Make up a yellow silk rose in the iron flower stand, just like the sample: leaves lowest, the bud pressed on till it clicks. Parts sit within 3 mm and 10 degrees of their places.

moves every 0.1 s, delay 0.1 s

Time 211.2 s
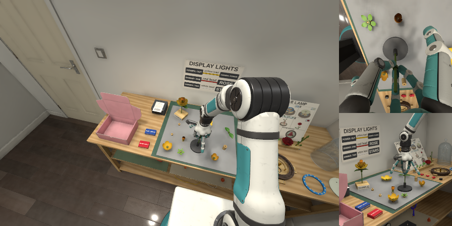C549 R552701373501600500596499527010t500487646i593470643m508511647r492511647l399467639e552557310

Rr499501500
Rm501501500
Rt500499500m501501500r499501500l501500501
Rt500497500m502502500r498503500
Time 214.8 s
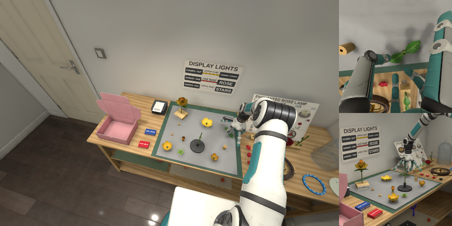C549 R620720394500600500597500524045t500469647i613463629m518524647r482525647l387464629e587591324

hold
hold
hold
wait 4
R499505501500499500500
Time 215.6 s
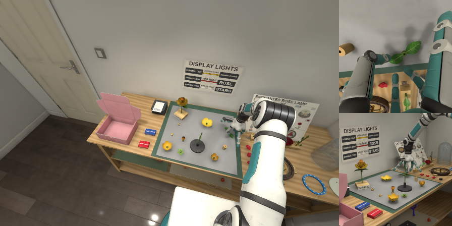C549 R620720395501600500597499524045t500469647i613463629m518524647r482525647l387464629e587591324

R499512502
R500515501500499500500
R500515500t500502500m499498500r502498500
R500512499t500505500m497496500r503496500
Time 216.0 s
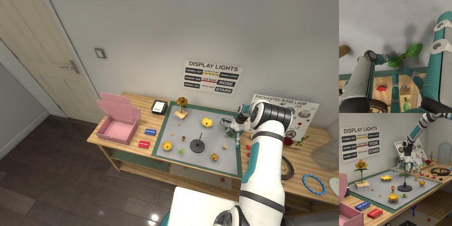C549 R620726396501600500597499526045t500470647i613463629m518524647r482524647l387464629e588597325

R500510498t500505500m497496500r503496500
Rt500505500m497496500r503495500
Rt500505500m497496500r503495500
R500499499t500505500m497496500r504495500
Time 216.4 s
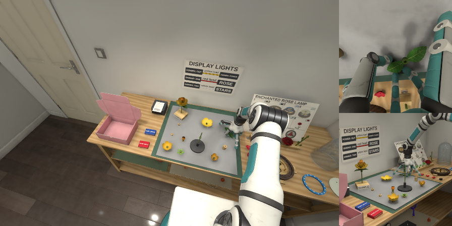C549 R620729395501600500597499526033t500476647i613463629m515520647r485520647l387464629e588599326

Rt500501500m497495500r501499500
Rt500503498m498498498r503497498l501500501
Rt500504498i497501502m498498498l503501503
Rt500505498i496501504l504501504
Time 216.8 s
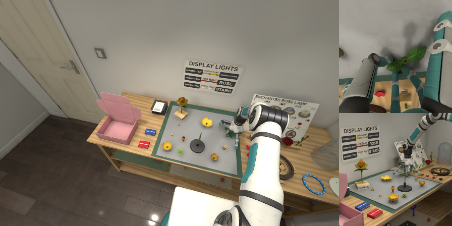C549 R620729395501600500597499526030t500476647i612463630m513518647r486518647l388464629e588599326

Rt500504498i496502504r502497498l505502505
R500498499i494502505l506502505
R500491499i497501503l504501503
R498481498500499500500
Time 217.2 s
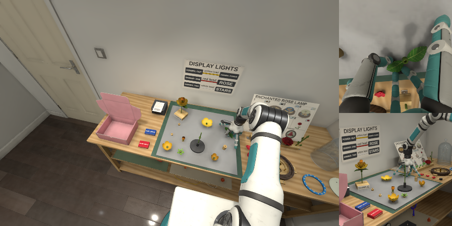C549 R620729395501600500597499526030t500477646i606465635m514519647r487518647l394466635e588597325

R491471495500495500500i499500501m498497499l502501502
R482464492500491501500i499500500l503501502
R473462489500487501500
R467463486500483500500i501500499l500500499
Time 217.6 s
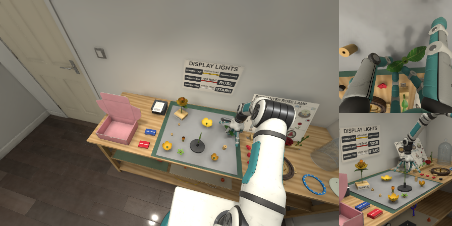C549 R614716393500600500594500535030t500477646i604466636m514519647r487518647l397467638e583583322

R464465485500482500500m498497498r501497499l501500500
R464468485499482500500
R464470484499482500500
R464471485500482501500
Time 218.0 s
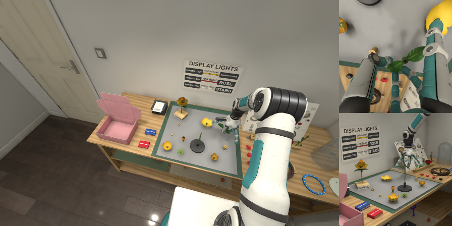C549 R598701387501600500580499560030t500477646i603467638m513518647r486518647l398467638e574566315

R465472485500481501500
R465472485499482500500
R464473485499482500500
R464474485500482501500
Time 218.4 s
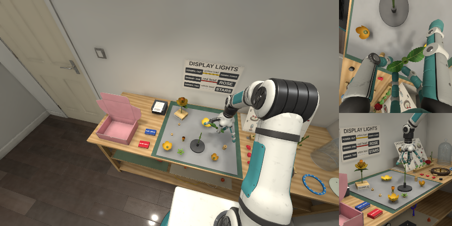C549 R582689381501600501560499580030t500477646i603467638m513519647r486518647l398467638e565555306

R465476484500482501500
R466478485499482500500
R470484487499484500500
R476490489500487501500
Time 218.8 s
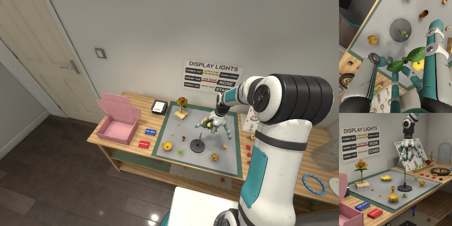C549 R566679375501600500535499594030t500477646i603467637m513519647r486518647l398467638e558547298

R485498492500492501500
R493503496500496500500
R498503498
R500501499500500501500
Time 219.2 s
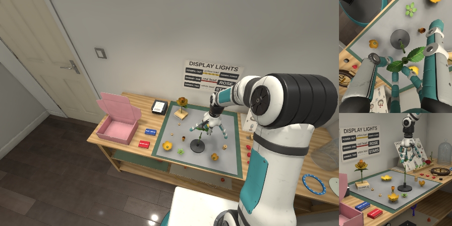C549 R560678372501600501525499597030t500477646i603467637m513519647r486518647l398467638e556546297

hold
hold
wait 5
R501500498
hold
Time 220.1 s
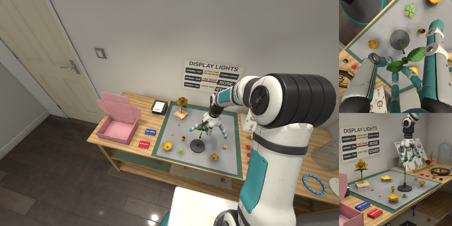C549 R560679372500600500525500597030t500477646i603467637m513519647r486518647l398467638e556547297

hold
hold
R498504497
R496510495
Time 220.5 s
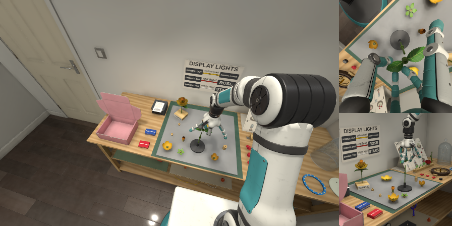C549 R560680372500600500525500597030t500477646i603467637m513519647r486518647l398467638e556547297

R497510496
R499508498
R500506498
R501505498
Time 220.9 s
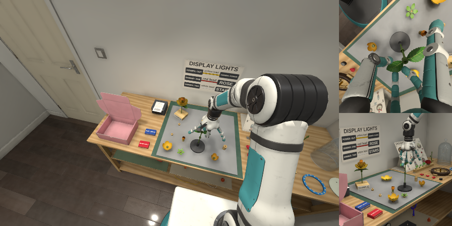C549 R559684371500600500525500597030t500477646i603467637m513519647r486518647l398467638e556548299

hold
Rt500503499m500497499r502497498
hold
hold
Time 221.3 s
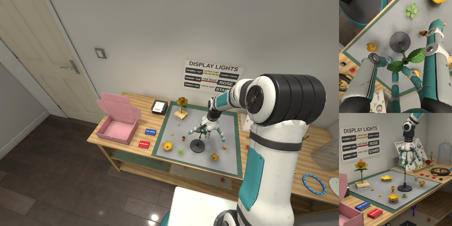C549 R559685371500600500525500597030t500477647i603467637m514518646r486518647l398467638e556548300

R502492500
R503485501
R504484501
R504487501
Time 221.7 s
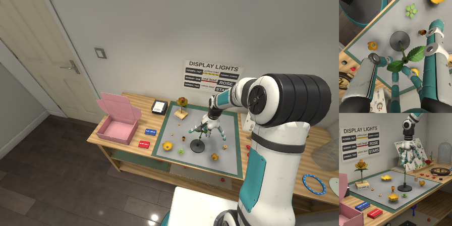C549 R560680371500600500525500597030t500476647i603467637m514518646r487518646l398467638e556547297

hold
hold
R501500499m498498499r501498499
hold
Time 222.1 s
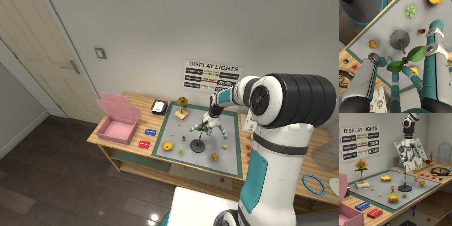C549 R560679372500600500525500597030t500476647i603467637m514518646r487518646l398467638e556547297

hold
hold
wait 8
Rt500505498r500497500
R500502498
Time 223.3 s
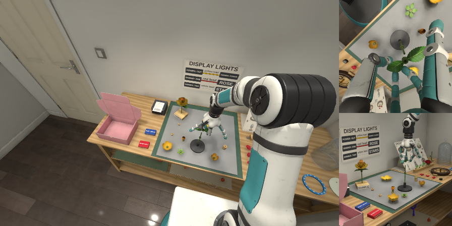C549 R560679372500600500525500597030t500477647i603467637m514518646r486518647l398467638e556547297

R497508497
R496511497
R498509498t500504498r502497498
R500507499
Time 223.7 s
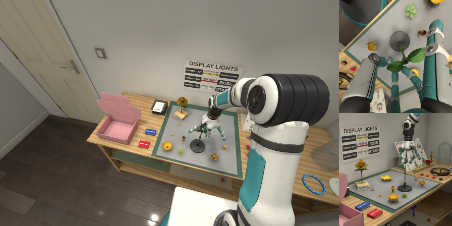C549 R559683371500600500525500597030t500477646i603467637m513519647r485518647l398467638e556548299

R501505498
R501503499
R501501499
hold
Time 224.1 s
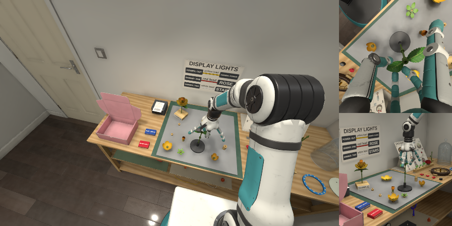C549 R559685371500600500525500597030t500477646i603467637m513519647r486518647l398467638e556549300

hold
R501506499
R501513498
R501517498
R501518499
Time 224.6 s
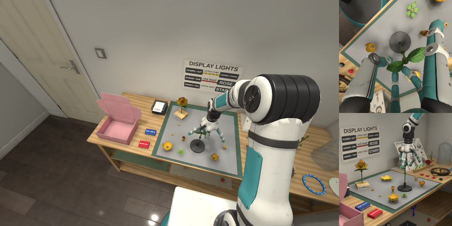C549 R559689371500600500525500597030t500477646i603467637m513519647r486518647l398467638e556551303

R500517499
R500514499
R501509499
R501506498t500503499i502499498m499498499r502498499
